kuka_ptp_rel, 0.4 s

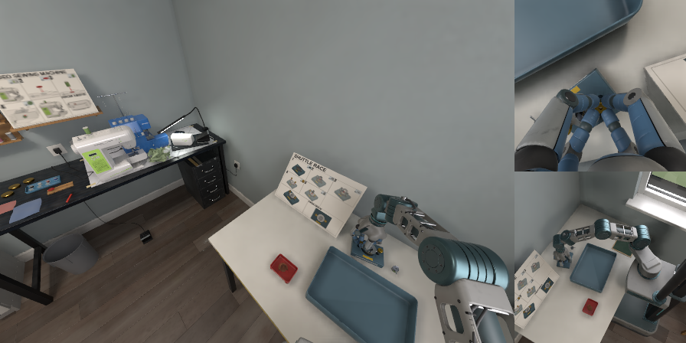R joints 38 -66 61 59 0 60 7, 641 143 815, 0 0 -100, 93 37 0, 12, tips 0 -15 157, 16 0 157, 0 16 157, -16 0 156. Torso joints 581. Base. Camera 4 221 1565, 58 53 -62, 67 -74 0

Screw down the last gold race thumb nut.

PTP_REL {A1 -1.28, A2 1.43, A3 -1.10, A4 2.09, A5 0.15, A6 -1.10, A7 51.17}
GRIP(0.0)
